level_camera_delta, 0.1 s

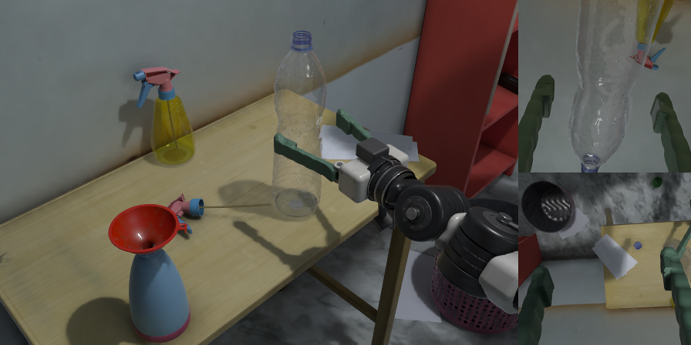R 380 181 835, 0 100 0, -66 0 -75, 124. L 80 484 731, -56 3 83, -83 0 -56, 113. Camera 1369, -1 61 79, 100 2 0

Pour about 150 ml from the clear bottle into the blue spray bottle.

R500500500 L519495472500500500507
